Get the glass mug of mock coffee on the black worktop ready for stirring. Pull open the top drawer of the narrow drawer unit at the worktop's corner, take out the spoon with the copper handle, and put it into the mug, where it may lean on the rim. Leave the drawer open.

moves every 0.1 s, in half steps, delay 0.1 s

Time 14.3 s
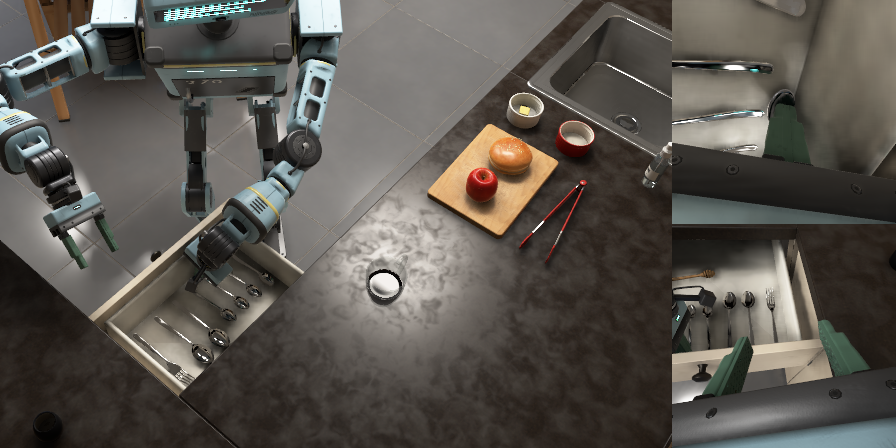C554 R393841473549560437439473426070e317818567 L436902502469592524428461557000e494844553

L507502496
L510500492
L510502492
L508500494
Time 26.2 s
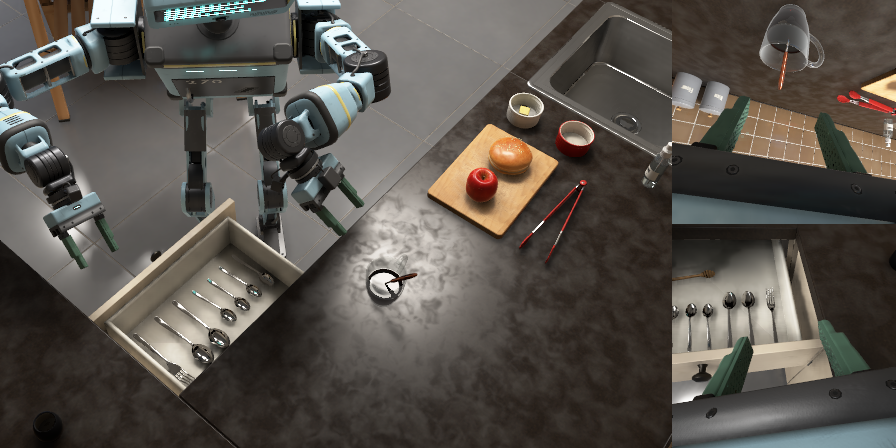C554 R393841473549560437439472426070e317818567 L524810479566567466546500589070e532787560

hold
hold
hold
hold
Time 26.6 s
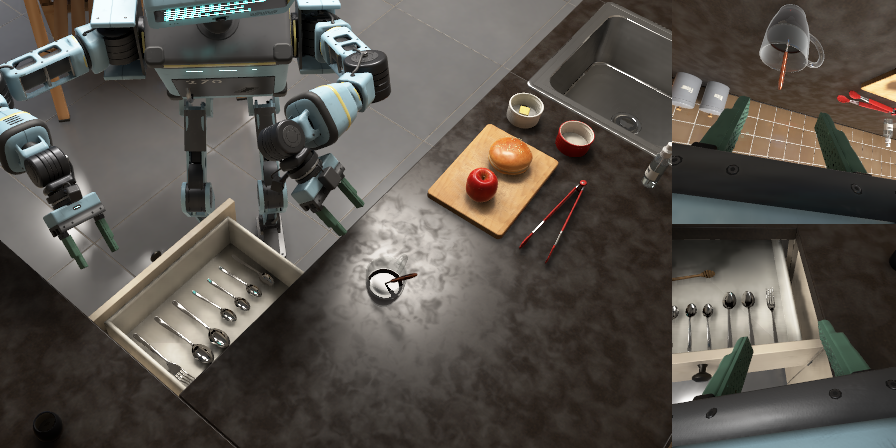C554 R393841473549560437439472426070e317818567 L524810479566567466546500589070e532787560

hold
hold
hold
hold
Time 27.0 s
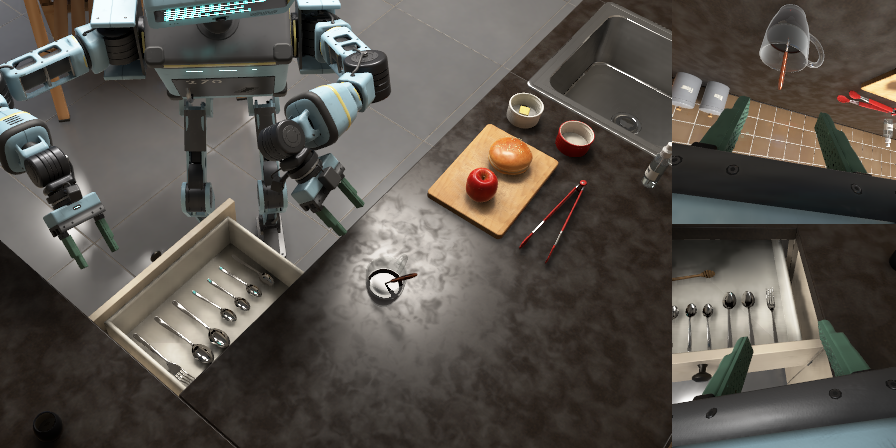C554 R393841473549560437439472426070e317818567 L524810479566567466546500589070e532787560

done
